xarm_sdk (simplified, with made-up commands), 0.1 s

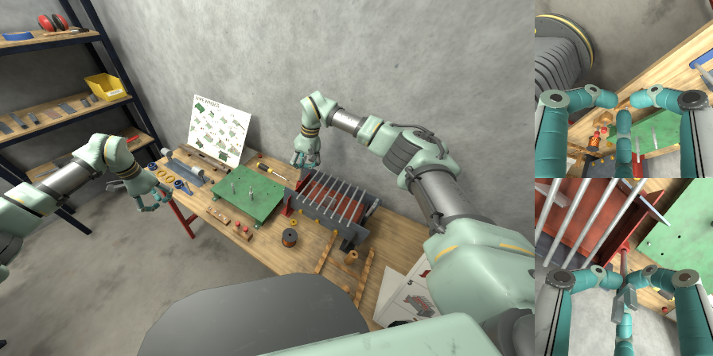R 612 -237 1033, 1 1 -100, 62 78 1, 5, tips 0 -10 132, 9 5 132, -8 5 132. L 555 293 989, -2 -17 -99, 86 51 -10, 16, tips 0 16 133, 14 -8 133, -14 -8 133. Base. Camera 108 -13 1522, 68 -11 -72, -16 -99 0
right.set_servo_cartesian([612.1, -237.0, 1033.0, 179.2, -0.1, 141.6])
right.set_gripper_position(27)
right.move_thumb(0.0, -10.3, 131.6)
right.move_index(9.1, 5.5, 131.6)
right.move_middle(-8.5, 5.2, 131.7)
left.set_servo_cartesian([554.8, 292.8, 989.3, -174.2, 7.8, 121.5])
left.set_gripper_position(96)
left.move_thumb(0.0, 16.2, 133.0)
left.move_index(13.9, -8.0, 132.6)
left.move_middle(-13.6, -8.0, 133.1)
base.move(0.0, 0.0, 0.0)

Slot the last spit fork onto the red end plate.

right.set_servo_cartesian([611.5, -237.5, 1024.2, 179.3, 0.0, 141.6])
right.set_gripper_position(47)
right.move_thumb(0.0, 5.8, 119.5)
right.move_index(-13.7, -6.6, 107.7)
right.move_middle(12.7, -8.7, 108.7)
left.set_servo_cartesian([554.6, 292.8, 989.5, -174.2, 7.7, 121.5])
left.set_gripper_position(95)
left.move_thumb(0.0, 16.2, 133.2)
left.move_index(14.7, -8.7, 132.9)
left.move_middle(-13.4, -8.0, 133.2)
base.move(0.0, -0.2, 0.0)
